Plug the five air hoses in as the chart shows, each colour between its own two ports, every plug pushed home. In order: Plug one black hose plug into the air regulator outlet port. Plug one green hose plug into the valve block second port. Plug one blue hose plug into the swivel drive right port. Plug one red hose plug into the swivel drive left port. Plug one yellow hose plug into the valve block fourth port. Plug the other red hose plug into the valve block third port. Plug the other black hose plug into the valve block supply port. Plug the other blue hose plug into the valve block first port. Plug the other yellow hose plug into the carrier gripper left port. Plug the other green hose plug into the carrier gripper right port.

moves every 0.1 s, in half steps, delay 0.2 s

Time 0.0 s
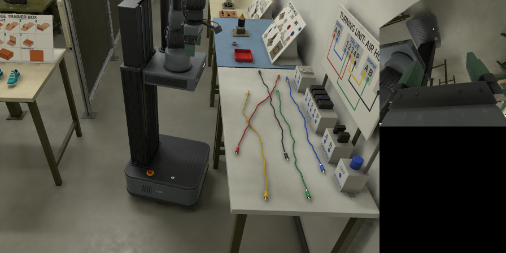C539 R504652555500600500475500403094e488601638

hold
B497500496
B490500486
B481500472
B471501458
B463502446
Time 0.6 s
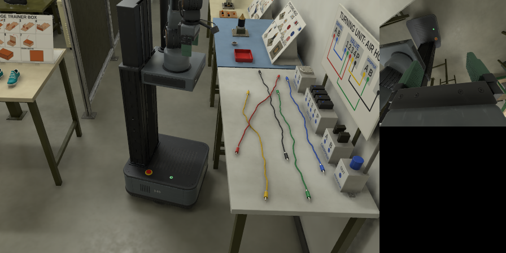C539 R499652554500600500473500404094e486601638

R494500501 B457503438
B452503433
B449503430
B448503428
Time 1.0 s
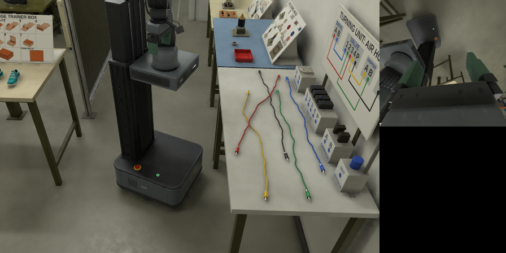C539 R465652557500600500457500410094e469601641

B450503429
B452503434
B457503441
B465502451
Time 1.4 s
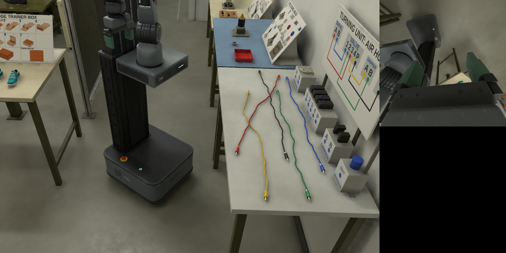C539 R424652568500600500438501422094e446601650

R505500497 B473501464
B482501477
B492501489
R504500498 B501501493
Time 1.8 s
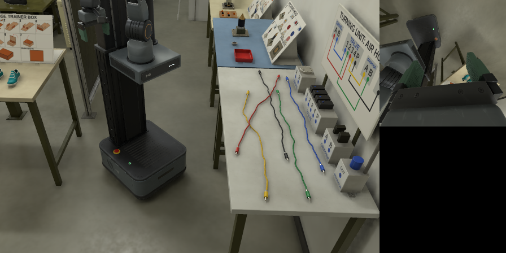C539 R399652580501600500428500431094e431601659

B510500487
B519500473
B527500460
B534499449
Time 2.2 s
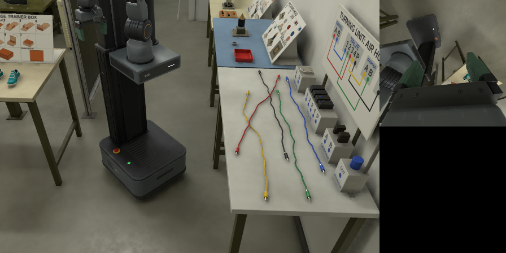C539 R397652580501600500425500433094e430601659

B540498440
R498500499 B545497433
B550497428
B553496425
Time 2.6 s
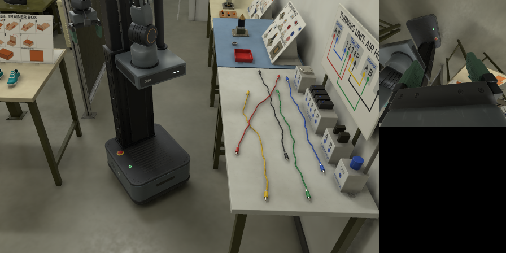C539 R392652573500600500416500446094e437601647

B554496423
B555496422
B554496423
B552496427
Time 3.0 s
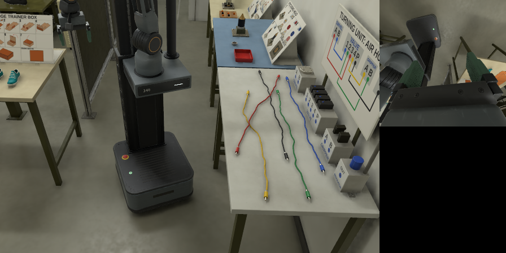C539 R383652564500600500406500466094e443601627

R497500503 B549496431
B543497440
B538497449
B532498457
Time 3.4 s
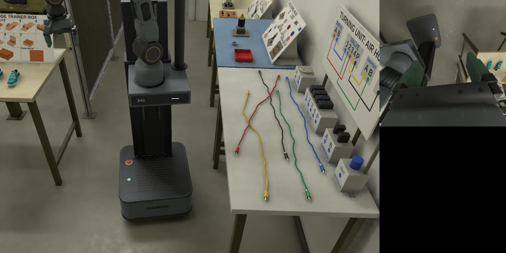C539 R372652557500600500401500488094e444601605

R501500498 B525498468
B517499479
B509499490
R500500500 B502499500
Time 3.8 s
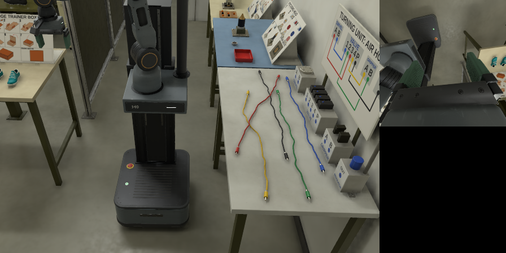C539 R365652554500600500400500501094e443601591

B501499506
B504499513
B506499520
B508499528
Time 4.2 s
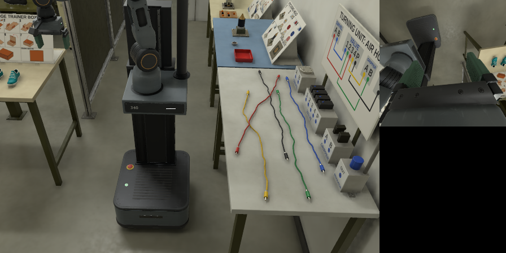C539 R365652553500600500400500500094e443601589

R502498501 B510500534
B512500541
B514500548
R501500498 B516500554
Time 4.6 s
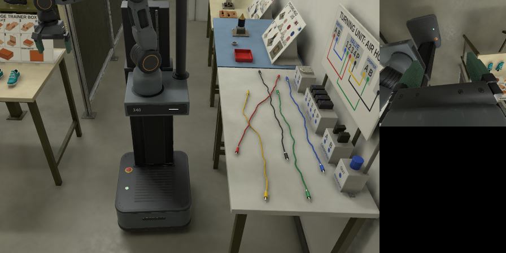C539 R371652541500600500400500492094e444601585

B517500559
B519500565
B521501570
B522501575
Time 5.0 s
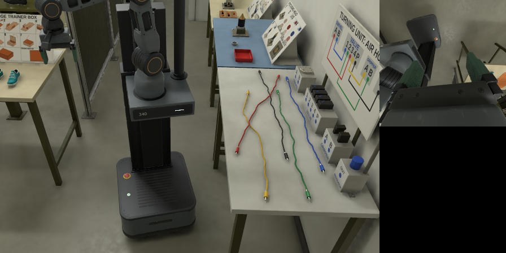C539 R383652522500600500403500476094e448601577

B523501580
B523502582
B524502585
B525502587
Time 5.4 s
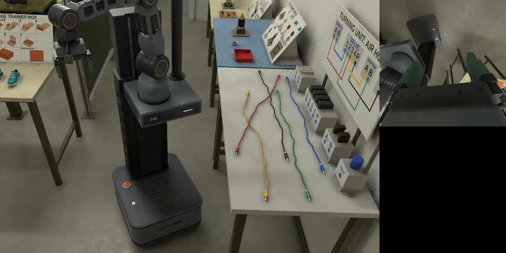C539 R403652500500600500410500456094e455601568

B526502587
R502500501 B526502589
B526503589
B526503589
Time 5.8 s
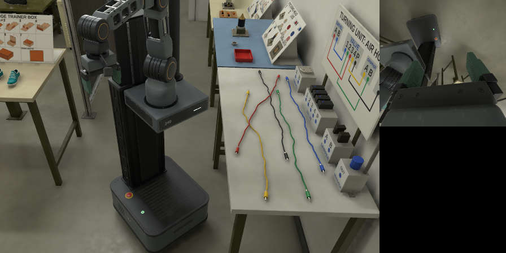C539 R429652483501600500422500437094e466601560

B526503585
B525503583
B525503582
R500500500 B524503578
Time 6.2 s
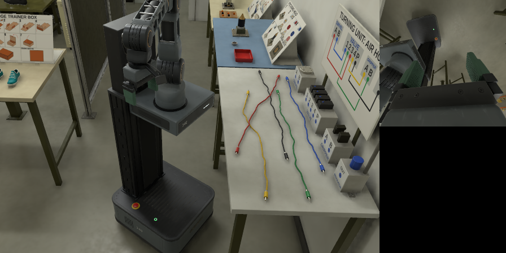C539 R467652469500600500443500418094e479601554

B523502573
B522502569
B520502565
B519502561
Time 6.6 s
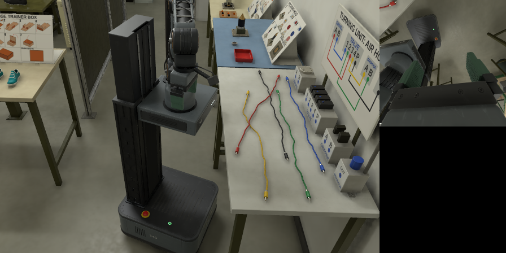C539 R501652467500600500464500407094e492601552

R497500500 B518502556
B516502550
B514502545
B512502539
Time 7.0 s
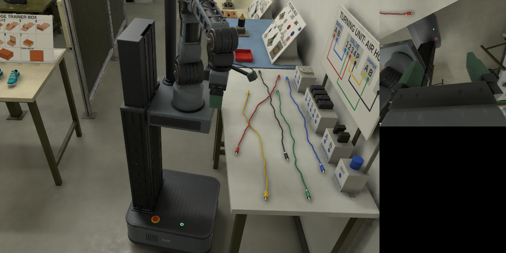C539 R527652470500600500483500402094e503601552

B511502533
B509501527
B506501520
B504501515
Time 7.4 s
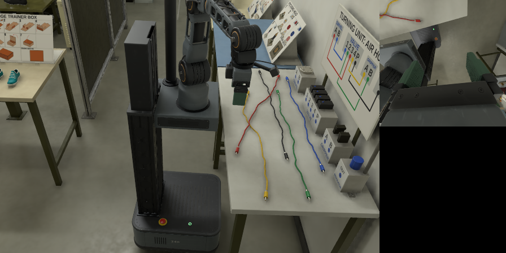C539 R542652475500600500494500400094e510601554

R497500497 B502501509
R498500499
hold
hold
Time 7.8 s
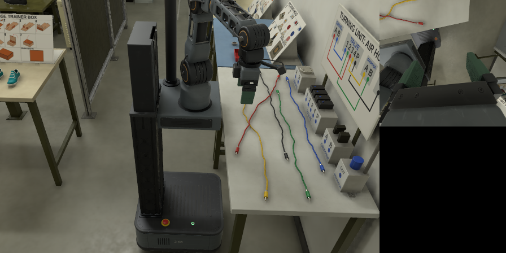C539 R547652477500600500498500400094e512601555

hold
hold
hold
R511512506500508500460 B500500500
R524528512500516497460
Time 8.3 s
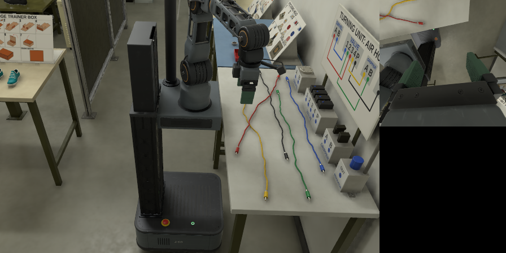C539 R547652477500600500498500400094e512601555

R539544519499524494460
R548556524499532494460
R552564528499536494460
R554566529498536493460
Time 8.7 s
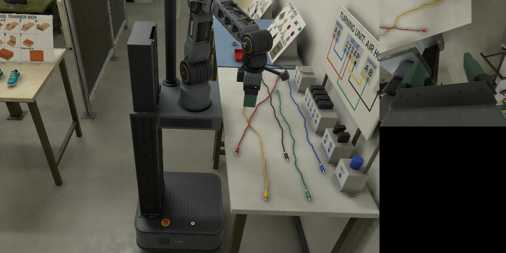C539 R553660480503600500483500401079e512601555

R556566530497536495463
R557568529497538495500
R557566529496538492500
R557566529496536492500
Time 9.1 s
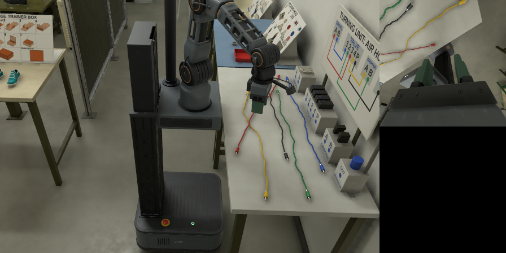C539 R565675487506600497456500410043e514601555

R557566529497536495500
R555566527497536495500
R555566527495538493500
R555564527494538495500
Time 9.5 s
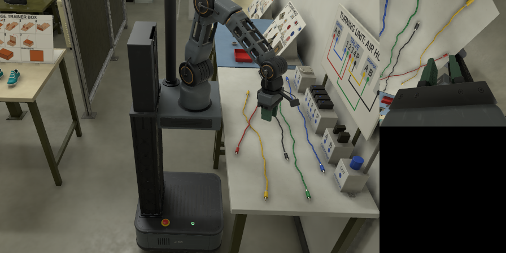C539 R578690493508599492433500426028e518602552

R555566527495536496500
R555568527495536496500
R555566527495538496500
R555564527493538496500
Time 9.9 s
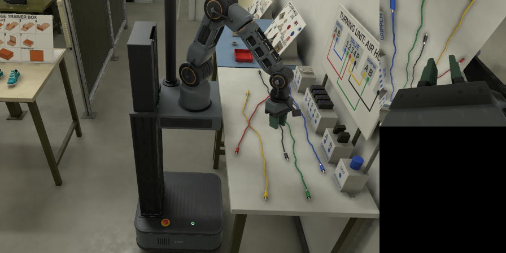C539 R590705500508599486414500448028e528604548

R555566527493538496500
R552568528494536498500
R545572524496534499500
R534576518497534497500
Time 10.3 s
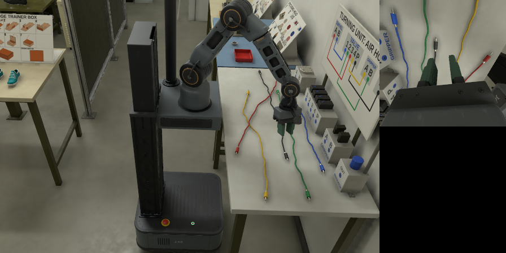C539 R602720506505598479403499476028e542610545

R521566509497526497500
R507548504498516499500
R502524501
R500506500500502500500
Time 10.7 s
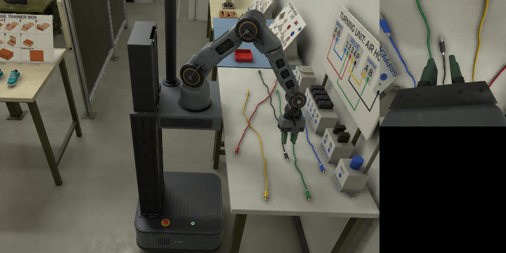C539 R608735510500597476400499497028e556620543

hold
hold
R499514492
R499530486
